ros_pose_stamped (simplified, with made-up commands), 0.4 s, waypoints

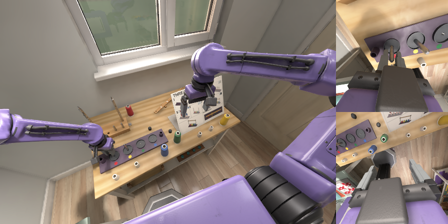R 390 -231 344, 0 0 -100, 0 -100 0, 94. L 450 204 85, 0 0 -100, -29 -96 0, 22. Base. Camera 124 -25 698, 62 -20 -76, -31 -95 0
right_pose: {position: {x: 0.3899, y: -0.2307, z: 0.3440}, orientation: {x: 1.000, y: -0.001, z: -0.001, w: 0.001}}
right_gripper: {position: 0.0940}
left_pose: {position: {x: 0.4498, y: 0.2042, z: 0.0852}, orientation: {x: 0.989, y: -0.148, z: 0.001, w: 0.000}}
left_gripper: {position: 0.0222}
base: {forward: 0.0000, left: 0.0000, turn_left: 0.000}

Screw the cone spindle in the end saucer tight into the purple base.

right_pose: {position: {x: 0.3900, y: -0.2305, z: 0.3442}, orientation: {x: 1.000, y: -0.001, z: 0.000, w: 0.000}}
left_pose: {position: {x: 0.4499, y: 0.2043, z: 0.0858}, orientation: {x: 0.935, y: 0.354, z: 0.000, w: 0.000}}
